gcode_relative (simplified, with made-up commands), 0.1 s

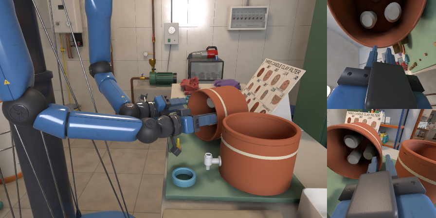R 521 119 944, 69 72 -2, 70 -66 27, 24. L 390 254 939, 69 72 0, -38 37 -85, 24. Base. Camera 610 -586 1223, -32 89 -33, 94 33 -1

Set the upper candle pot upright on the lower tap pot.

T1 G91 G1 X0.7 Y0.7 Z-1.6
T2 G91 G1 X0.0 Y0.3 Z0.0 A-5.3 B-5.4 C0.2 S23.9
